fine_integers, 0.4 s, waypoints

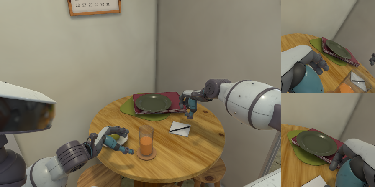R 842 -346 123, 4 25 -97, 93 35 13, 23, tips 24 27 134, 25 88 135, 9 54 92. L 615 -94 96, 36 -81 -47, -91 -41 -1, 100, tips 21 2 153, 30 -117 155, 6 -117 155. Camera 22 -260 648, 87 15 -46, 16 -99 -2
84184,-34612,12262,-16932,-24972,-3468,2333,2385,2745,13439,2492,8802,13527,853,5435,9222,61514,-9368,9614,19260,-12574,11638,9954,2089,248,15307,2968,-11748,15497,589,-11744,15480

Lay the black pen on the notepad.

84213,-34602,12220,-16920,-24976,-3461,3825,2080,1794,14457,2164,9871,14675,854,5430,9269,61517,-9374,9625,19262,-12575,11637,9958,2097,236,15311,2962,-11772,15493,595,-11768,15480
